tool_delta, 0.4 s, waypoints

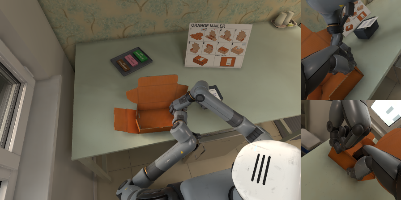R 178 900 494, 0 100 -1, -97 0 -23, 10, tips 17 36 121, 25 62 125, 6 62 125, -14 60 120. L 182 868 423, 3 99 16, -18 16 -97, 0, tips 34 -62 104, 25 -44 65, 6 -40 65, -13 -38 59. Base. Camera 1938, 1 84 55, 100 -2 0

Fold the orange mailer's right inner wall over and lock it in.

R502501500500500500499t500497502i500498500m500500500r500500500 L453518473497502522500t503499498i500499500m500500501r500500500 B500500500
